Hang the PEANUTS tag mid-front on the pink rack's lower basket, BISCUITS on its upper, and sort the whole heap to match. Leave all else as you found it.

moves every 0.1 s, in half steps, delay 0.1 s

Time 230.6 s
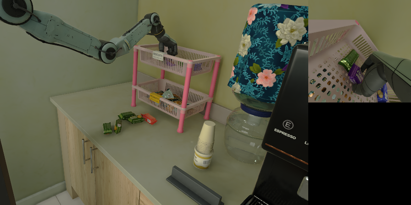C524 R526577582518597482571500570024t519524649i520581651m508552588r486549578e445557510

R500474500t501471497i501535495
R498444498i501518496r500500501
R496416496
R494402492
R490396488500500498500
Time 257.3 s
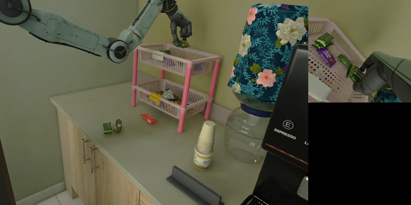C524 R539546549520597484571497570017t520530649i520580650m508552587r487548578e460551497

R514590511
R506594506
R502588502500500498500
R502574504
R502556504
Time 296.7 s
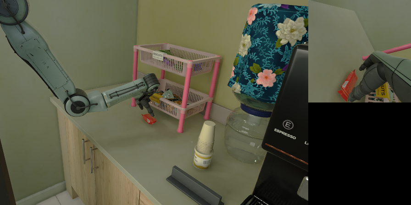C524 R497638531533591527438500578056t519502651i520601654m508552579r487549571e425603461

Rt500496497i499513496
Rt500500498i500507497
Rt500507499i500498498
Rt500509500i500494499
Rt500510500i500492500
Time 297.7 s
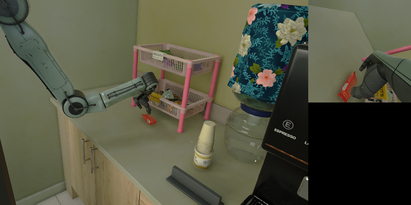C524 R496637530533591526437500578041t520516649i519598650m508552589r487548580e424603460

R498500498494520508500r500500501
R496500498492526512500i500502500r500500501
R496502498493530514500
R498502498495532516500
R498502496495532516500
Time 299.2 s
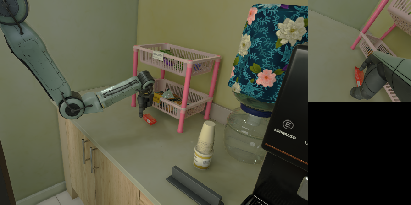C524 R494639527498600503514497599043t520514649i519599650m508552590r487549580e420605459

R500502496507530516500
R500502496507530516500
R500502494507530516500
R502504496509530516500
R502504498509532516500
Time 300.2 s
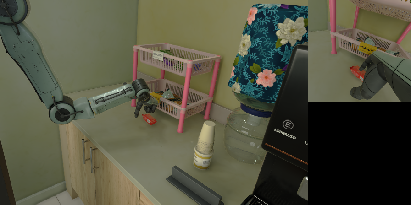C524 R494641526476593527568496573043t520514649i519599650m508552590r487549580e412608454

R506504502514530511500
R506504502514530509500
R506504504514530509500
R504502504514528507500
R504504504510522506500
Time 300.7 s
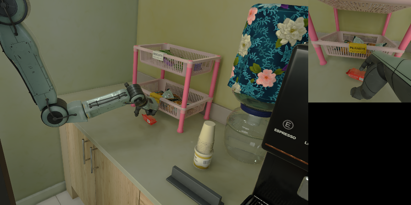C524 R496641528477585548588497547043t520514649i519599650m508552590r487549580e404611451

R502502504506514502500
R500502502504506500500
hold
hold
hold
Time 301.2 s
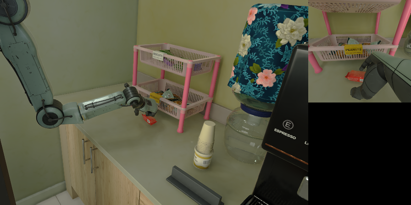C524 R496642528481582554592496539043t520514649i519599650m508552590r487549580e402611450

hold
R512510510
R523520521
R529526527
R527530527
R519532519
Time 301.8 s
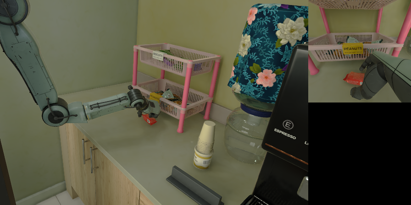C524 R501646533480582554592496539043t520514649i519599650m508552590r487549580e407610452

R510532512
R506532506
R504530504
R502518502
hold
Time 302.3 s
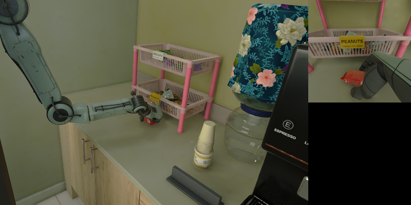C524 R504655536480582554592496539043t520514649i519599650m508552590r487549580e410609454

hold
Rm499500500
Rt500502500i500498500
Rt500505500i500495500
Rt500509500i500492500
Rt500510500i500490500
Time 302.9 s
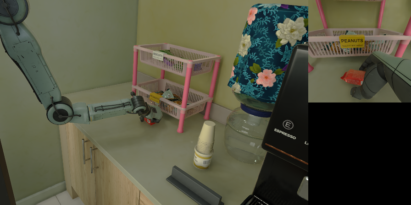C524 R504655536481582554592496539040t520516649i519597650m507552590r487549580e410609454

Rt500511500i500489500
Rt500510500i501489500
Rt500502499i500496499m501500500r500500499
Rt500499500i500498500
Rt500502500i500496500
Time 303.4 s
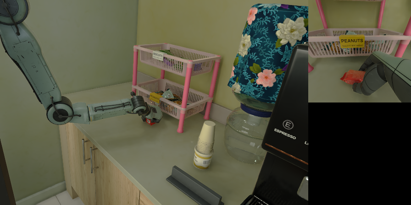C524 R504655536481582554592496539020t519529649i520584650m508552589r487549580e410609454

Rt500501500i500498500
Rt501507499i501493499m500500498r500500499
Rt501511498i502489498m500499496r500500496
Rt501511498i502489498
Rt500510498i501490498m500500496r500500496
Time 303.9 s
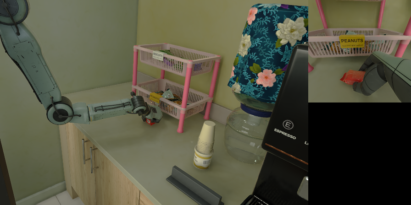C524 R504655536481582554592496539016t520531649i521580650m508552587r487549578e410609454

Rm500500496r500500497
Rt500506499i500494499m500500496r500500497
Rt500505499i500497499m500500496r500501497
Rt500504499m500501497
Rt500503500i501498500m500501499
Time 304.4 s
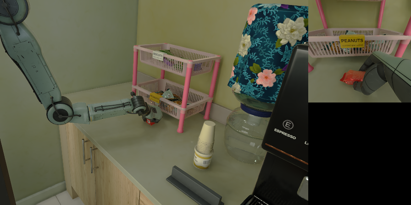C524 R504655536481582554592496539012t520533648i521577650m509552581r487549572e410609454

Ri500498500m500501502r500500502
Rt500502500m499500504r500500503
Rm499500504r500499503
R500496500m500500504r500499503
R498480496
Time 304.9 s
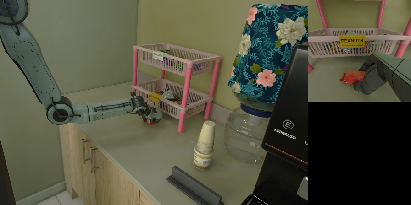C524 R504655536481582554592496539014t520532649i520579650m508552583r487549574e410609454

R492462490i500498500m500500503r500500502
R477450479r500500502
R465446467
R465454469m500500501
R473468477
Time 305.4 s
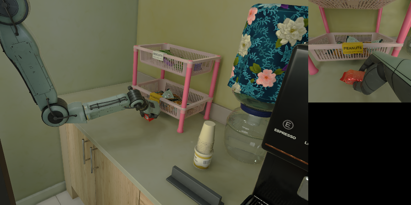C524 R500644531481582554592496538014t520532649i520580651m508552587r487549577e405610452

R485484487r500500501
hold
hold
hold
R500498500
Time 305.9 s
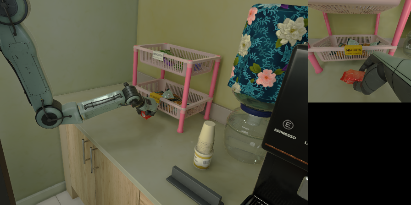C524 R496640528481582554592496539014t520532649i520580651m508552587r487549578e402611450

Rm500500501
hold
hold
hold
R500500500
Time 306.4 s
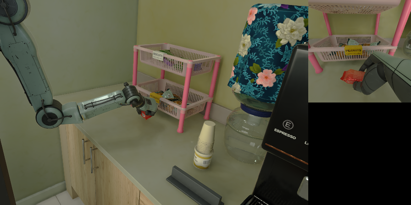C524 R496640528481582554592496539014t520532649i520580651m508552588r487549578e402611450

R500494500
R500468500500498496500
R500440500502496492500
R500414500504496488500
R500398500503494486500
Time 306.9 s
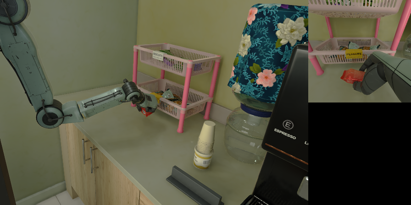C524 R496633528483582554591493540014t520532649i520580651m508552588r487549578e402611450

R500392500503494486500
R502392502504494488500
R502392502504492488500
R500392500504492488500
R500392500504494488500
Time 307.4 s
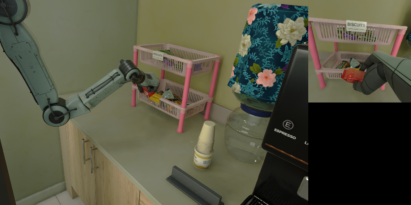C524 R497603528491582556587479544014t520532649i520580651m508552588r487549578e409609452

R502392500506494488500
R502392500506494488500
R502394500504494490500
R502394502504494490500
R506394504502494492500
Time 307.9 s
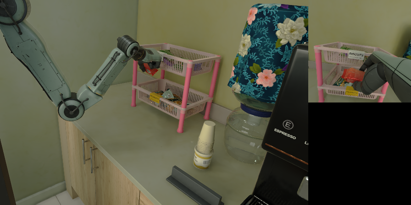C524 R497573528498581559582467548014t520532649i520580651m508552588r487549578e423604457

R514396511502494494500
R527402525500494496500
R546418542498494500500
R564438558496496504500
R575464567494498508500
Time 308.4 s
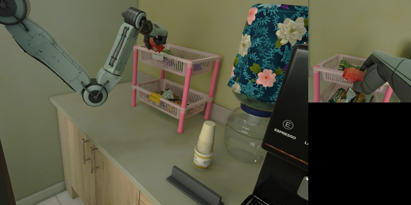C524 R505544535497581559577464553014t520532649i520580651m508552588r487549578e450584469

R579482571492500510500
R579494569492502510500
R575500567492502510500
R571502563494502510500
R566502559494502508500
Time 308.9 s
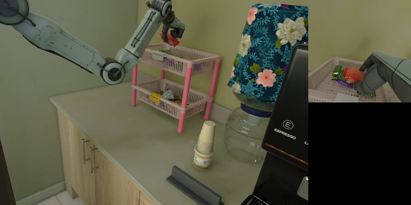C524 R524540552488584553579476556014t520533649i520580651m508552588r487549578e460568479

R562504554494504506500
R556510550494504506500
R552516546496502506500
R550524544496502506500
R548546540496502504500
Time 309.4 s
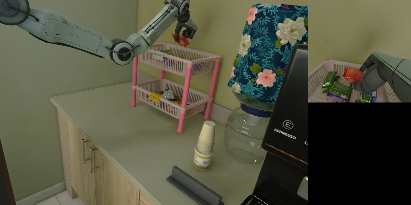C524 R540542567480586548581487557014t520533649i520580651m508552588r487549578e467549487

R541570534496502502500
R527586523
R515588513500502500500
R506582506
R504562504
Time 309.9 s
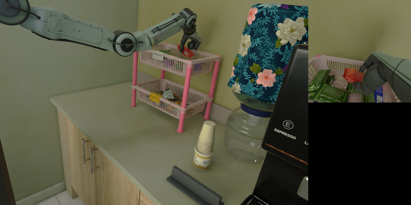C524 R549560575477586545582492557014t520533649i520580651m508552588r487549578e468542489

R502536502
hold
hold
hold
hold
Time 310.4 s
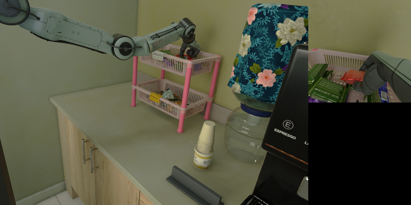C524 R549568576478586545582491557014t520533649i520580651m508552588r487549578e467545489

R500502500t499499500i500500499
R500504500t499487501i499512501r500500501
Rt499474500i499526500m500500501
R498496498t500472499i499528499r500500501
R498474498i500518498m500500502
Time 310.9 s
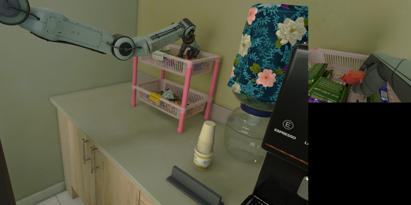C524 R549568576478586545582491557033t519520650i519593652m508552588r487549579e467546489

R496446496
R492418492
R485406487500500498500
R473416477502500496500
R461436466504500496500
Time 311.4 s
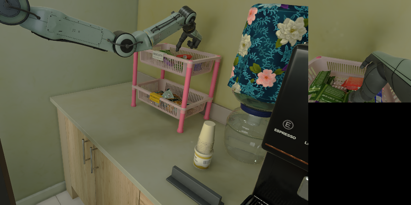C524 R548552574479586546582491556061t519502648i519611650m508552590r487549579e468542489

R456456460504500494500
R450476456506498494500
R446490452506498494500
R442496448506498492500
R438500444506498492500
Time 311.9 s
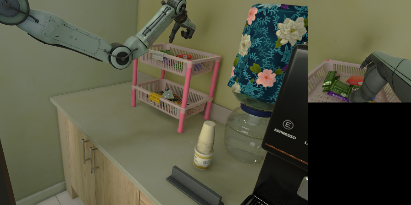C524 R534540561486585550581481555061t519502648i519611650m508552590r487549579e463560483

R434502441508498492500
R427502437508498490500
R423504433508498490500
R421504431508498492500
R421504429506498492500
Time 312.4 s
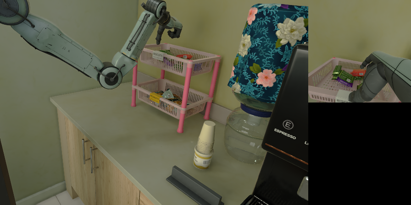C524 R517540546495582556579469553061t519502648i519611650m508552590r487549579e455576474

R421502429506498492500
R421502427506498492500
R423502427504496494500
R425502431502496498500
R438502442502498500500
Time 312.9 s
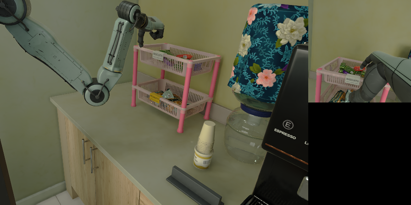C524 R493540523502579562575458551061t519501648i519611650m508552590r487549579e443592460

R454502458500498500500
R475502477
hold
hold
hold
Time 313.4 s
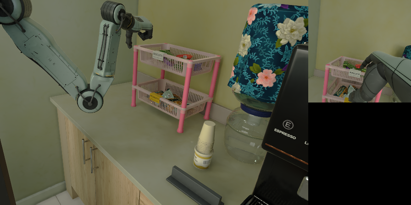C524 R485541516502578562575457551061t519501648i519611650m508552590r487549579e442594456

hold
hold
hold
hold
hold
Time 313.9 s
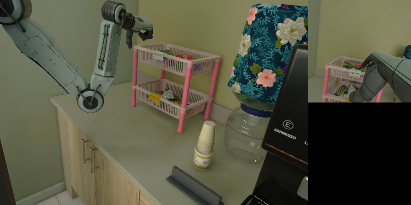C524 R485541516502579562575458551061t519501648i519611650m508552590r487549579e442593456

hold
hold
hold
hold
hold
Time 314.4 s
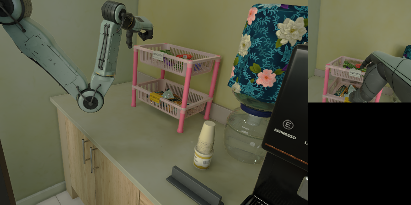C524 R485541516502579562575458551061t519501648i519611650m508552590r487549579e442593456

done
